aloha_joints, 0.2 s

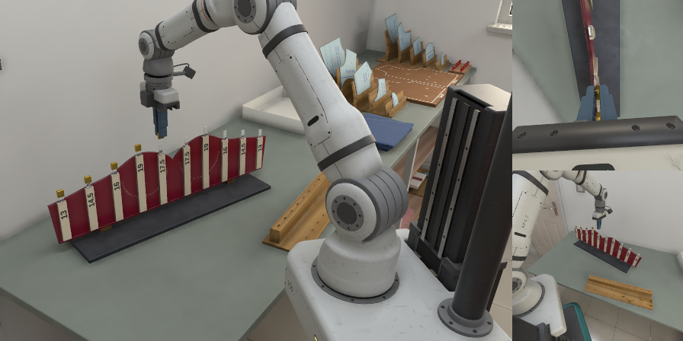R joints 60 37 81 0 62 -87, 370 -534 254, 0 0 -100, -45 89 0, 6. Torso joints 532. Base. Camera 461 682 768, -25 -85 -46, -97 26 4
[1.045, 0.650, 1.407, 0.003, 1.084, -1.518, 0.06, 0.532, 0.000, 0.000, 0.000]

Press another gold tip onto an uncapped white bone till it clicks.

[1.045, 0.675, 1.401, 0.003, 1.062, -1.518, 0.00, 0.532, 0.000, 0.000, 0.000]
